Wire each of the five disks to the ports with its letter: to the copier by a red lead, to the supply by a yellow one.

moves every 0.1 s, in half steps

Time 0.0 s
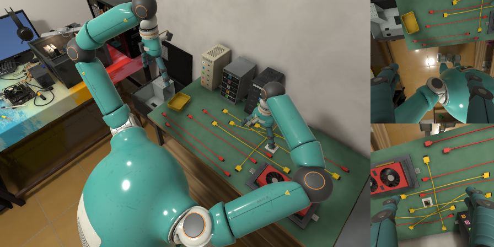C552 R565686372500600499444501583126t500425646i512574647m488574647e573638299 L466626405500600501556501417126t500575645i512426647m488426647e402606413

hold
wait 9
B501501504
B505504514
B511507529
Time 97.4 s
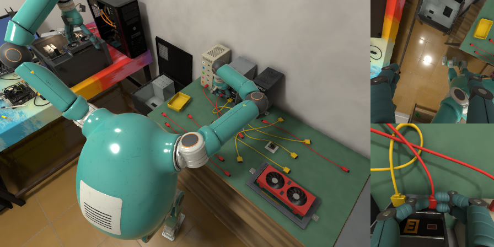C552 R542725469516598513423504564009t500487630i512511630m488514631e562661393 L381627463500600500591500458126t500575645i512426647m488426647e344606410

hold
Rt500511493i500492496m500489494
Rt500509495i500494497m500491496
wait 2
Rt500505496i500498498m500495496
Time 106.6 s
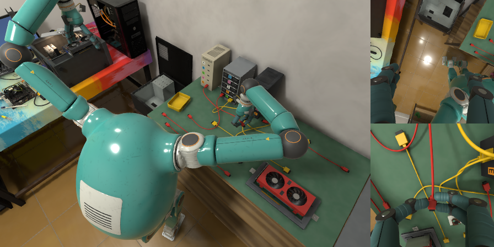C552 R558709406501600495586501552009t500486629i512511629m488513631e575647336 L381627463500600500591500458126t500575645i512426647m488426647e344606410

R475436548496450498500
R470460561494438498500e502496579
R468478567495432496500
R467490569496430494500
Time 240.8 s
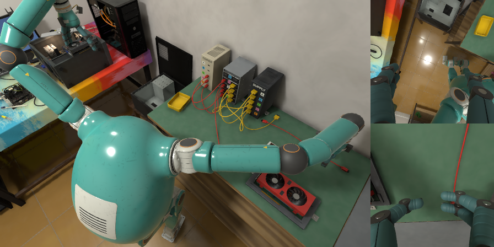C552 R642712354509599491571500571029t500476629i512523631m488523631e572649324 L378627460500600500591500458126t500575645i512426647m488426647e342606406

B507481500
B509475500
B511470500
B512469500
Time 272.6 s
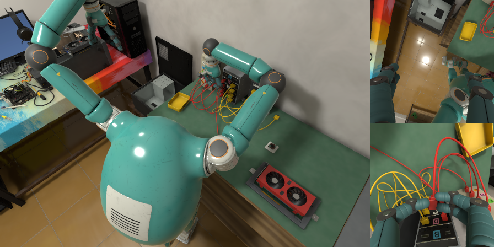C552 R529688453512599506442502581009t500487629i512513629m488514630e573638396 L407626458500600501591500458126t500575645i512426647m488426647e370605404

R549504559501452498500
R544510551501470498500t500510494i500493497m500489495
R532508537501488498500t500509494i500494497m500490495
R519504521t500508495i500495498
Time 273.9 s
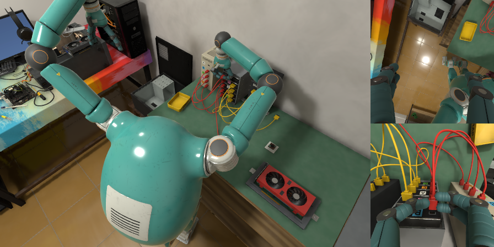C552 R540690467510599509423502563009t500487629i512513630m488514631e573642399 L407627458500600500591500458126t500575645i512426647m488426647e370605405

R506498507
R508498508
R508500508
R506500507
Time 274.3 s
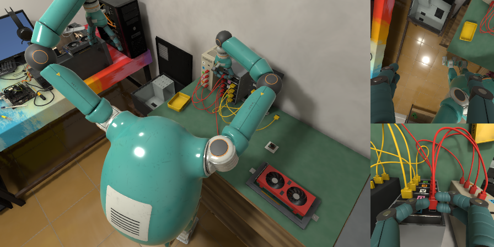C552 R542689468510599509423502563009t500487629i512513630m488514631e572642399 L407627458500600500591500458126t500575645i512426647m488426647e370605405

Rt500509494i500494497
Rt500511493i500493496m500489494
Rt500512493i500492496m500488494
hold
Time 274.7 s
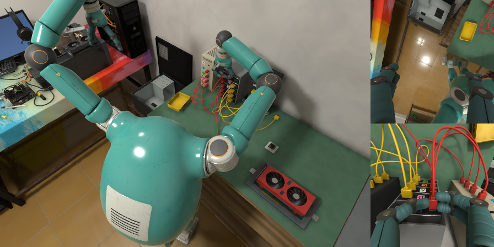C552 R542689468510599509423502563009t500487629i512513629m488514631e572643399 L407627458500600500591500458126t500575645i512426647m488426647e370605405

R505500504
R508500508t500512492
R512502512
R514502514
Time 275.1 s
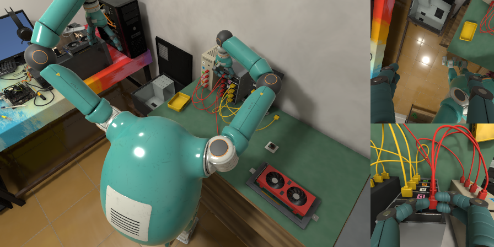C552 R542689469510599509423502563009t500487629i512512629m488514631e572643399 L406626458500600501591500458126t500575645i512426647m488426647e370605405

R514502514
R515502515
R517502516e495492502
R517502516501502498500e495494502
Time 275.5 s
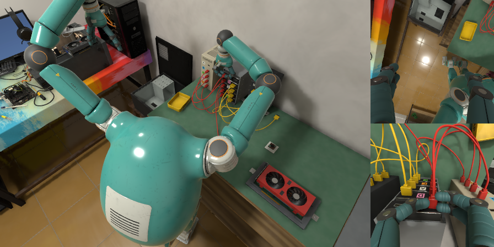C552 R543689469510599508422502563009t500487629i512513630m488514631e571642400 L406626457500600501591500458126t500575645i512426647m488426647e370605405

R515502515
R511502511
R507502505
R502502501
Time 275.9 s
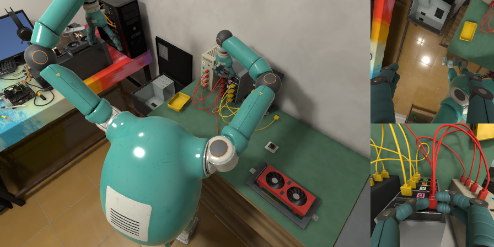C552 R543689469511599509422503563009t500487629i512513630m488514631e571642399 L407626458500600501591500458126t500575645i512426647m488426647e370605405

R499502497
R499502497
Rt500511493m500489494
Rt500508495i500494497m500492496
Rm500491496
Rt500506497i500496498m500494497
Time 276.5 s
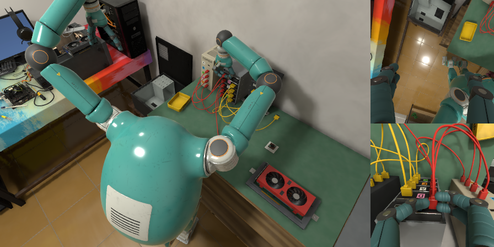C552 R543689469511599509423503564009t500487629i512513630m488514631e572642399 L407627458500600500591500458126t500575645i512426647m488426647e370605405

Rt500501499i500499499m500498499
Rt500499500i500501500m500501500
Rt500497500i500502500m500502500
Rt500496500i500503500m500504500
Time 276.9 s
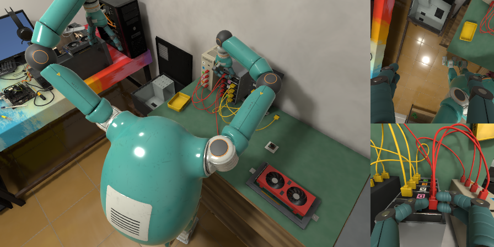C552 R542689469510599508423503563013t500485629i512514630m488516631e572642399 L407627458500600500591500458126t500575645i512426647m488426647e370605405

Rt500494500i500505500m500505500
R500500500t500494500i500507500m500506499
Ri500505501m500503500
hold
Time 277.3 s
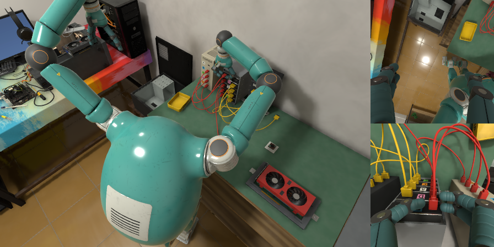C552 R542689469510599508423503563025t500479629i512521631m488521631e572642399 L407627458500600500591500458126t500575645i512426647m488426647e370605405

hold
R497494497
R486478488
R481460473
R488444456499500502500
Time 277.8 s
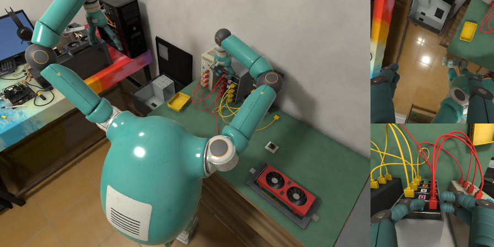C552 R540685466511599509423503563026t500478629i512521631m488521631e572640398 L407627458500600500591500458126t500575645i512426647m488426647e370605405

R506444440499502502500t500495501i500505500m500505500
R537466427499502502500t500488502i500514503m500513503e545478443
R559488421497504503500t500485508i500521514m500521514e560490425
R570498421t500480515i500516513m500516513
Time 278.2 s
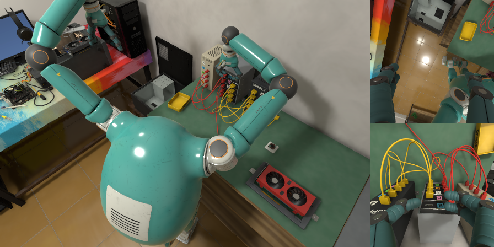C552 R547677451509599508424502565047t500468632i512533636m488533636e582635386 L407627458500600500591500458126t500575645i512426647m488426647e370606405

R573500424497502503500i500509509m500509509
R575500425497504503500i500506504m500506504
R577500426497504503500
R576500428497504503500
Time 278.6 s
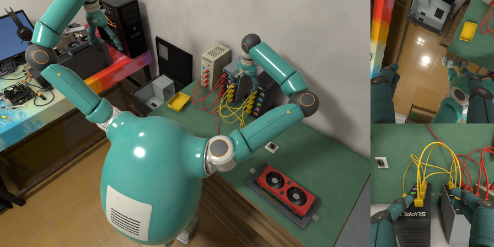C552 R563677434507600506425501567074t500453646i512545646m488545646e593638367 L407627458500600500591500458126t500575645i512426647m488426647e370606405

R576500428498504504500t500499500i500501501e528502408
R574500427
R576500428497502501500
R578506428497504503500
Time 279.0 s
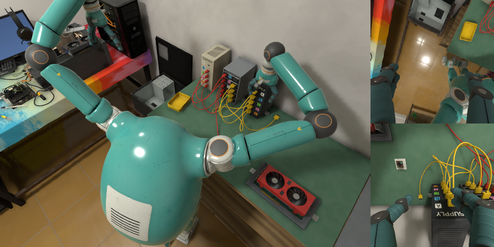C552 R580677417505600505427501568076t500452646i512546647m488546646e599640346 L407627458500600500591500458126t500575645i512426647m488426647e370605405

R581510441497504503500
R587520467
R591526501499502502500
R587524536
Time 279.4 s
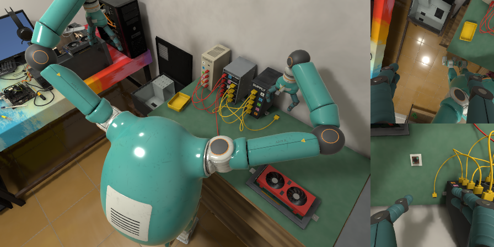C552 R597680409503600503428500570077t500452646i512546647m488546646e600643336 L407627458500600500591500458126t500575645i512426647m488426647e370605405

R581522560
R576526567e499506569
R566540560
R542568539
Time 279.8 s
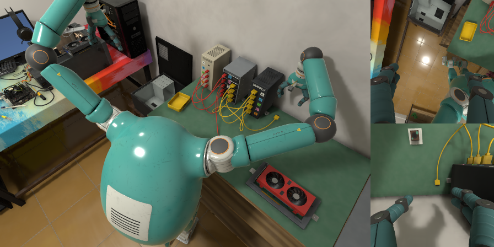C552 R616687423502600503429499570076t500452646i512546647m488546646e600645349 L407627458500600500591500458126t500575645i512426647m488426647e370605405

R520594519
R508604508
R498602504
R497592501e505522498
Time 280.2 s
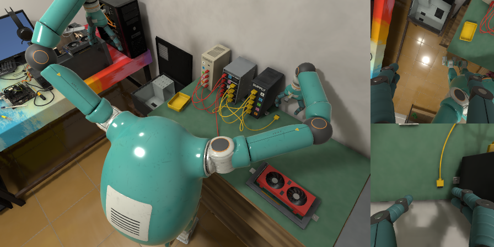C552 R618709425503600503429500570076t500452646i512546647m488546646e601652350 L407627458500600500591500458126t500575645i512426647m488426647e370605405

R500578500e503514499
R500556500
R498536499
R497516501
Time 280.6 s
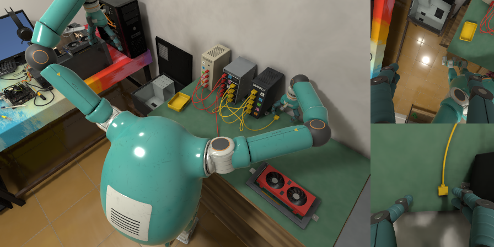C552 R618722425503600503429500570076t500452646i512546647m488546646e602654350 L407627458500600500591500458126t500575645i512426647m488426647e370605405

R499504502
hold
hold
R491500490
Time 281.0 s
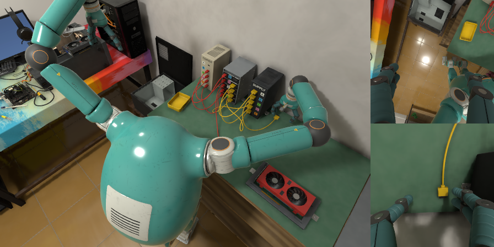C552 R618723425503600503429500570076t500452646i512546647m488546646e602655351 L407627458500600500591500458126t500575645i512426647m488426647e370605405

R482500482
R476498475
R473498471
R471500471
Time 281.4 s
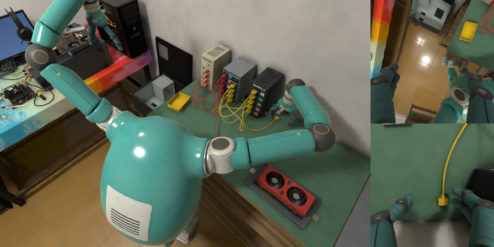C552 R612723419503600504429500570076t500452646i512546647m488546646e602653345 L407627458500600500591500458126t500575645i512426647m488426647e370605405

R471502471
R471500471
R469500470
R469502472
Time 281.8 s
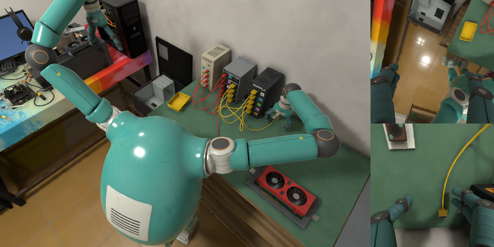C552 R606723413503600504429500570076t500452646i512546647m488546646e602652338 L407627458500600500591500458126t500575645i512426647m488426647e370605405

R470502472
R472506473498500499500
R474510478497498501500
R494512500
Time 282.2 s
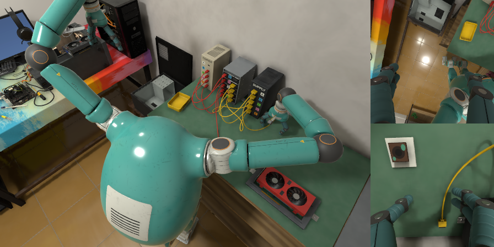C552 R600724408503600503428500569076t500452646i512546647m488546646e602650333 L407627458500600500591500458126t500575645i512426647m488426647e370605405

R518510520
R528508531
R528504531500498500500
R529500529
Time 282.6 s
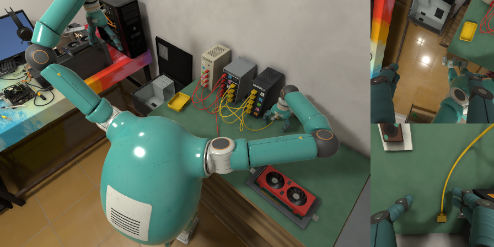C552 R606726414502600502427500569076t500452646i512546647m488546646e602653339 L407627458500600500591500458126t500575645i512426647m488426647e370605405

R531500530
R531500530e499504532
R531500530e499502534
R529500529
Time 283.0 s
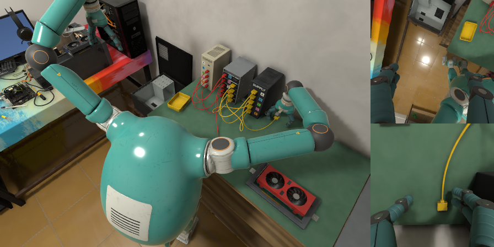C552 R613726421502600502427500569076t500452646i512546647m488546646e602654345 L407627458500600500591500458126t500575645i512426647m488426647e370606405

R529502529
R526506526
R521510522
R512514512
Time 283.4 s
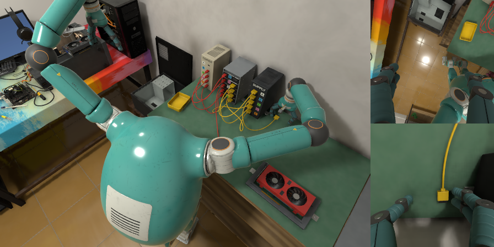C552 R618727426502600502427500569076t500452646i512546647m488546646e602656352 L407627458500600500591500458126t500575645i512426647m488426647e370605405

R502516501
R492510492
R486504486
R482504482
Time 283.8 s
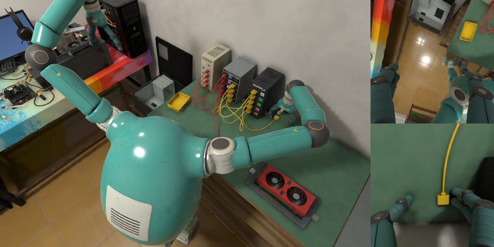C552 R616729424503600503428500569076t500452646i512546647m488546646e602657351 L407627458500600500591500458126t500575645i512426647m488426647e370605405

R479504478
R478504476
R478504476
R480504476
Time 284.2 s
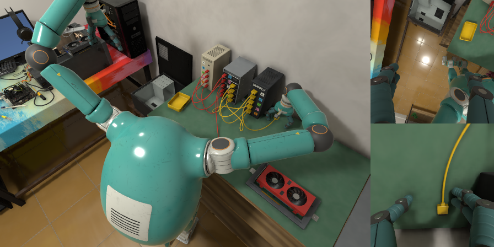C552 R611729420502600503428500569077t500452646i512546647m488546646e603655346 L407627458500600500591500458126t500575645i512426647m488426647e370605405

R480502476
R478504476i500499500
R478504476
R478504476
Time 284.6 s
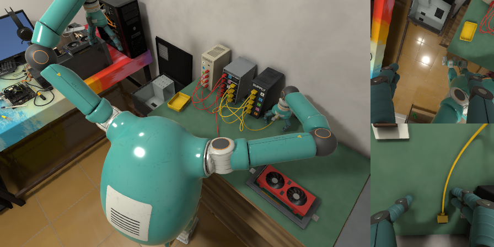C552 R607729415503600503428500569076t500452646i512546646m488546646e603654341 L407627458500600500591500458126t500575645i512426647m488426647e370605405

R480502476
R480502476
R480502476498502499500
R484502476498504499500
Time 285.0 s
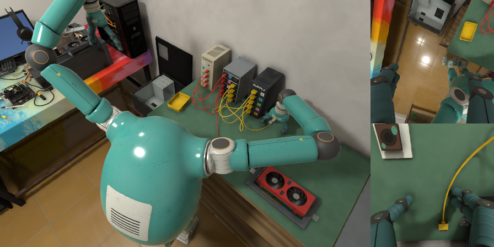C552 R603729410503600503428500570076t500452646i512546646m488546646e602653336 L407627458500600500591500458126t500575645i512426647m488426647e370605405

R492504477498504499500
R507504488498504499500i500500501
R522502500500504500500
R528502510500504500500
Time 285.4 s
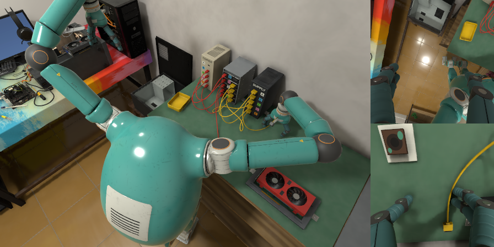C552 R605729408503600503431500572077t500452646i512548647m488546646e602652334 L407627458500600500591500458126t500575645i512426647m488426647e370605405

R529504514498504499500i500497501
R526504515498504499500i500497500
R528504516i500496500
R528504516e500500520
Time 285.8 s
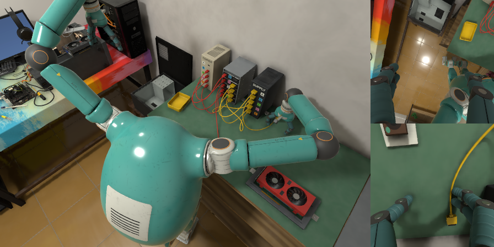C552 R610729411502600502432500573077t500452646i512547647m488546646e603654337 L407627458500600500591500458126t500575645i512426647m488426647e370605405

R527502518499504497500
R527502518
R525502517
R525502517500502500500
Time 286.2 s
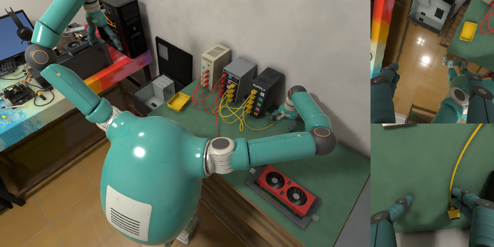C552 R616729415502600502433500574076t500452646i512545647m488546646e603654342 L407627458500600500591500458126t500575645i512426647m488426647e370605405

R525504517500504500500
R525502517
R526502515499502497500i500500501
R522502516
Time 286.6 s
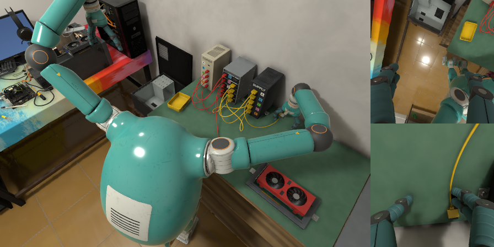C552 R621729419502600502435500576076t500452646i512545647m488546646e603656346 L407627458500600500591500458126t500575645i512426647m488426647e370605405

R517502511501502498500i500501501
R508496508i500501500
R502490505
R499490502
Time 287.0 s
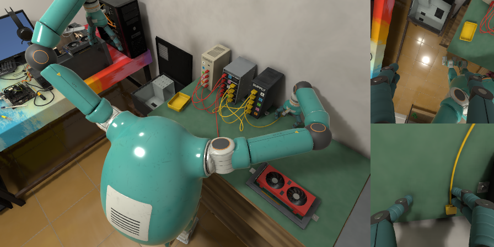C552 R622728421503600502435500576076t500452646i512546647m488546646e603656348 L407627458500600500591500458126t500575645i512426647m488426647e370605405

R500494500
hold
hold
R497494503t500504498i500496497m500495497
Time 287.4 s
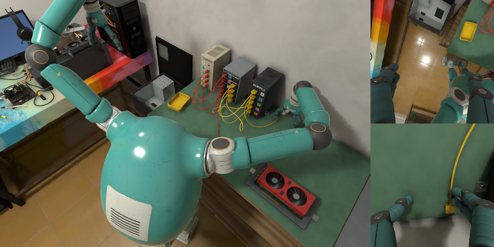C552 R622727421503600502435500576076t500452646i512546647m488546646e602656348 L407627458500600500591500458126t500575645i512426647m488426647e370605405

R496488505t500509492i500489487m500487486
R494490504t500511487i500487484m500487485
R494498504501500498500t500512486i500489487m500489488
R491502505502502496500t500510491i500490494m500491495
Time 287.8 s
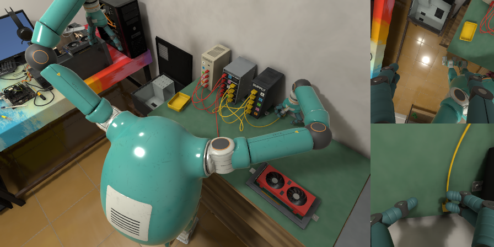C552 R621726422504600503435500576047t500466632i512531631m488530631e602655348 L407627458500600500591500458126t500575645i512426647m488426647e370605405

R489502506504504495500i500497499m500497499
R488502508t500503499i500496500m500496500
R489502506503502497500t500503501i500499500m500499500
R489502506504502495500t500496504i500496499m500496499
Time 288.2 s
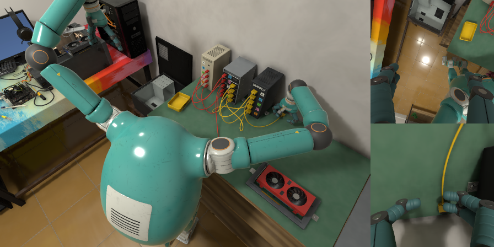C552 R619726423507600505437500578037t500472630i512526631m488526631e602655347 L407627458500600500591500458126t500575645i512426647m488426647e370605405

R490502504504502495500t500503500i500498500m500499500
R491502505i500499500
R492500503501502498500
R495500502
